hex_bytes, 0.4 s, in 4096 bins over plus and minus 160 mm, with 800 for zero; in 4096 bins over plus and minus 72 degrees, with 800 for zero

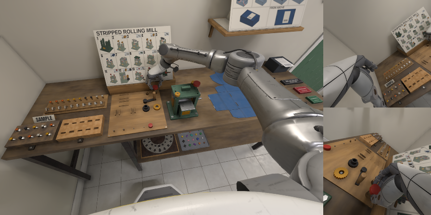R -39 539 598, 0 100 0, -99 0 -17, 27, tips 15 29 134, 26 72 136, 7 71 135, -11 44 69. L -568 154 218, 0 100 0, 16 0 -99, 104, tips 9 10 133, 25 -112 135, 6 -113 135, -11 -113 131. Base. Head -9 51. Camera 599, 0 78 62, 100 0 0

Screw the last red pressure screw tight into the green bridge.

800800800800800800E507FF80D7FF8007E17EF7F57E37F18008017DC800800800800800800000800800800800800800800800800800800800800800800800800
